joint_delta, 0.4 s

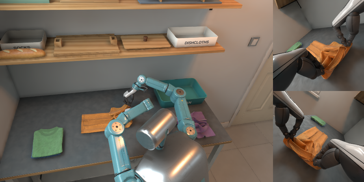R joints 124 46 -91 73 124 -73 -31, 645 -220 882, -16 9 -98, 51 86 0, 0, tips 14 39 125, 21 44 124, 3 48 126. L joints 135 -19 -93 74 80 -104 132, 538 -132 881, 11 -14 -99, -77 -64 1, 0, tips 16 -38 125, 21 -49 125, 5 -48 126. Torso joints 79. Base. Camera -131 574 1950, 51 -57 -64, -71 -71 7

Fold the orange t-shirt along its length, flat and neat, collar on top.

R499498500499499501501501t506536481i498482490m503486492 L499503499502499501500500t503465482i497524487m500512493 B463460499
